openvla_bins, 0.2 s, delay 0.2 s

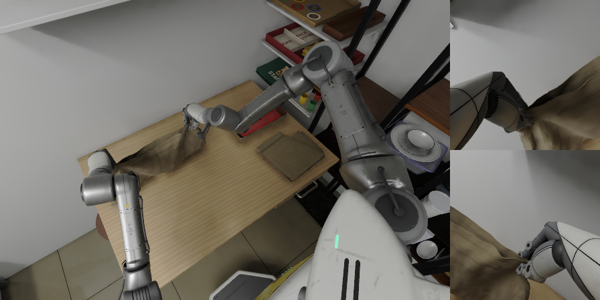R -149 -102 966, -32 38 87, -64 -76 10, 0, tips 17 40 135, 28 51 135, 8 54 137, -11 51 131. L -403 56 854, -11 24 96, 49 86 -16, 0, tips 17 -39 135, 19 -55 135, 8 -52 136, -12 -51 132. Base. Camera 1087, 2 -56 -83

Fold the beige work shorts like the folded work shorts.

128 128 129 128 128 128 1 128 128 128 128 128 128 128 128 128 128 128 128 128 128 128 128 128 128 0 128 128 128 128 128 128 128 128 128 128 128 128 128 128 128
